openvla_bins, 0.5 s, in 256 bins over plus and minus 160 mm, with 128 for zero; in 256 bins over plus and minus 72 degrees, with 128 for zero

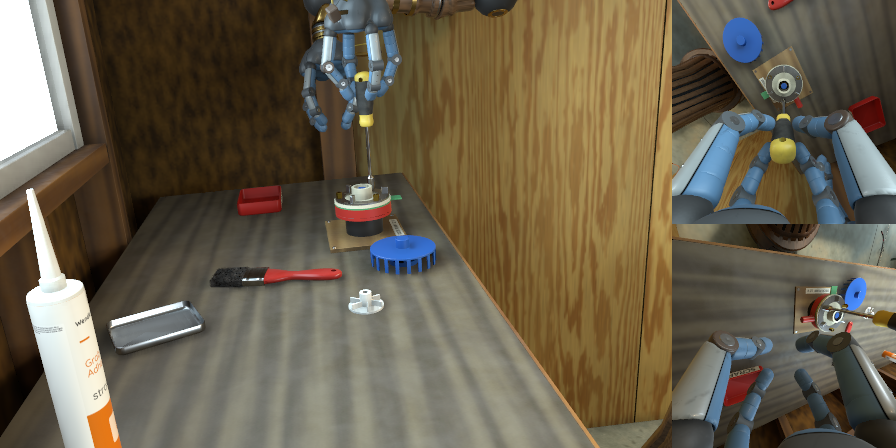R -4 -229 1417, 10 99 -11, -68 -1 -73, 53, tips 0 -36 178, 37 0 179, 0 36 179, -36 0 179. L 53 -258 1230, 9 94 32, -94 19 -30, 41, tips 0 30 179, 31 0 179, 0 -31 179, -31 0 179. Base. Camera 1383, -9 -94 -32

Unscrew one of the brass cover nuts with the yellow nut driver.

128 128 128 128 128 128 69 128 128 128 128 128 128 128 128 128 128 128 128 128 128 128 134 202 154 36 128 122 128 121 128 127 128 134 127 133 128 128 128 128 128
